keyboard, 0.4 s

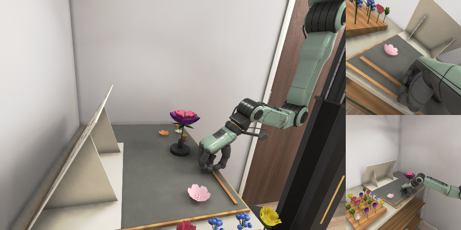R 177 373 529, 0 100 0, -97 0 -26, 0, tips 22 41 129, 25 67 131, 8 52 89, -13 48 79. Base. Camera 391, 3 31 95, 100 -9 0

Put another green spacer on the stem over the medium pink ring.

> r2 thumb 0 1 0 middle 0 0 -2 ring 0 0 -1
